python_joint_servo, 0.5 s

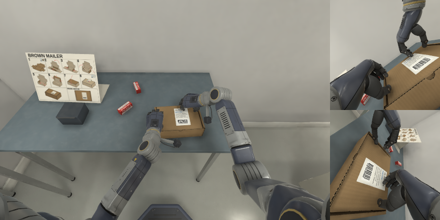R joints 20 37 -30 72 43 -71 -73, 608 -134 99, 37 -13 -92, 28 96 -2, 43, tips 15 18 125, 21 78 126, 4 75 126, -12 76 122, -27 78 109. L joints -23 2 -10 93 -51 -36 55, 535 26 102, 59 -4 -81, -81 5 -59, 23, tips 15 -29 124, 21 -67 125, 4 -67 125, -13 -67 121, -27 -69 110. Torso joints 634. Base. Head 0 50. Camera 108 0 691, 64 0 -77, 0 -100 0
right.servo_j([0.344, 0.645, -0.527, 1.264, 0.743, -1.236, -1.275])
right.gripper.move(0.043)
right.move_thumb(0.015, 0.018, 0.125)
right.move_index(0.021, 0.078, 0.126)
right.move_middle(0.004, 0.075, 0.126)
right.move_ring(-0.012, 0.076, 0.122)
right.move_little(-0.027, 0.078, 0.109)
left.servo_j([-0.397, 0.035, -0.175, 1.631, -0.893, -0.631, 0.954])
left.gripper.move(0.023)
left.move_thumb(0.015, -0.029, 0.124)
left.move_index(0.021, -0.067, 0.125)
left.move_middle(0.004, -0.067, 0.125)
left.move_ring(-0.013, -0.067, 0.121)
left.move_little(-0.027, -0.069, 0.110)
torso.move(0.634)
base.move(0.000, 0.000, 0.000)
head.move(0.001, 0.872)

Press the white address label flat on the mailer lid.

right.servo_j([0.293, 0.570, -0.562, 1.376, 0.652, -1.231, -1.156])
right.gripper.move(0.046)
right.move_index(0.022, 0.083, 0.126)
left.servo_j([-0.401, 0.035, -0.177, 1.619, -0.911, -0.632, 0.974])
left.gripper.move(0.027)
left.move_thumb(0.015, -0.026, 0.125)
left.move_middle(0.004, -0.066, 0.125)
